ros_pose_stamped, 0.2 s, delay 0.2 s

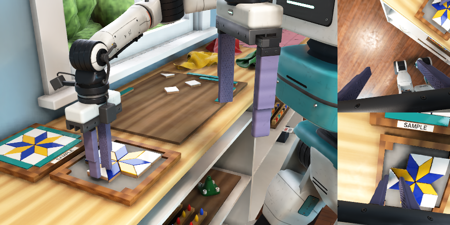R 563 -67 38, 0 0 -100, -67 -74 0, 29. L 340 180 252, 0 0 -100, 0 -100 0, 128. Base. Camera 571 701 485, -20 -90 -39, -97 22 -2
right_pose: {position: {x: 0.5627, y: -0.0669, z: 0.0379}, orientation: {x: 0.933, y: -0.361, z: 0.000, w: 0.001}}
right_gripper: {position: 0.0293}
left_pose: {position: {x: 0.3399, y: 0.1800, z: 0.2516}, orientation: {x: 1.000, y: 0.000, z: 0.000, w: 0.000}}
left_gripper: {position: 0.1280}
base: {forward: 0.0000, left: 0.0000, turn_left: 0.000}

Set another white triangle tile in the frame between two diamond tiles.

right_pose: {position: {x: 0.5624, y: -0.0674, z: 0.0357}, orientation: {x: 0.933, y: -0.361, z: 0.000, w: 0.001}}
right_gripper: {position: 0.0443}
left_pose: {position: {x: 0.3401, y: 0.1797, z: 0.2516}, orientation: {x: 1.000, y: 0.000, z: 0.000, w: 0.000}}
